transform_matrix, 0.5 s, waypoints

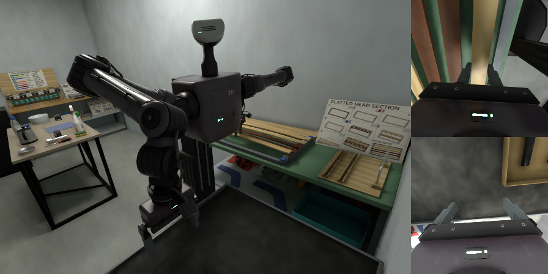R 387 -476 1042, 0 0 -100, 0 -100 0, 110. L -101 371 883, 0 0 -100, 0 -100 0, 38. Base. Camera 708 -632 1441, -69 60 -40, 68 72 -9
right matrix: 1.000 0.000 -0.002 0.387 0.000 -1.000 0.001 -0.476 -0.002 -0.001 -1.000 1.042; gripper: 0.110
left matrix: 1.000 0.002 0.002 -0.101 0.002 -1.000 0.003 0.371 0.002 -0.003 -1.000 0.883; gripper: 0.038
base: 0.000 0.000 0.000

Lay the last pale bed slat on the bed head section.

right matrix: 1.000 0.000 -0.003 0.387 0.000 -1.000 0.000 -0.476 -0.003 0.000 -1.000 1.042
left matrix: 1.000 -0.006 0.000 -0.101 -0.006 -1.000 0.003 0.371 0.000 -0.003 -1.000 0.881; gripper: 0.000
